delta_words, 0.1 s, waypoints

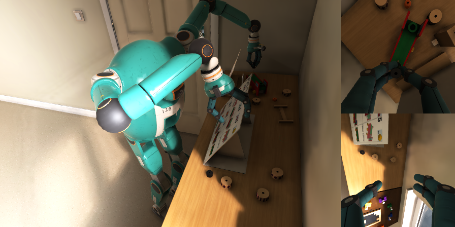R 145 507 598, 40 90 -18, 88 -43 -19, 68, tips 0 -43 145, 12 42 146, -12 41 147. L 437 755 1366, 7 100 -6, -86 3 -50, 3, tips 0 10 146, 12 -9 146, -12 -10 147. Base. Camera 907, -7 62 78, 99 11 0

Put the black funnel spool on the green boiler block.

R away 1 tipaway 0 open 1t500500500i500501500m500500500 L left 1 down 5 tipaway 0 close 2t500493497i500504498m500507498 B500500500
